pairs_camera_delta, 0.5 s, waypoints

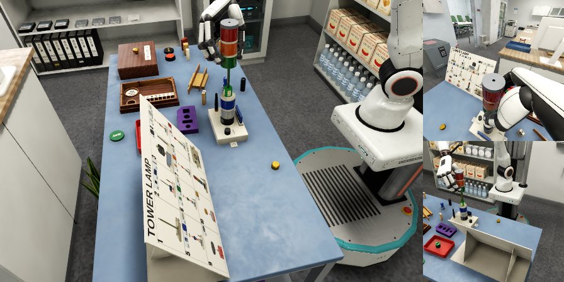R 48 -256 842, 21 93 30, -93 29 -23, 43, tips 20 31 177, 33 95 178, 9 96 178, -14 61 80, -31 59 72. Base. Camera 710, -2 -70 -71

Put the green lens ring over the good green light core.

position x=+2 y=+43 z=+44 rotation rx=+0.1 ry=+0.0 rz=+0.1 grip=-15 thumb thumb_x=+1 thumb_y=+10 thumb_z=-2 index index_x=-1 index_y=-4 index_z=-1 middle middle_x=+0 middle_y=-6 middle_z=-2 ring ring_x=+0 ring_y=+0 ring_z=+0 little little_x=+1 little_y=-1 little_z=+1 | base forward=+0 left=+0 turn_left=+0.0
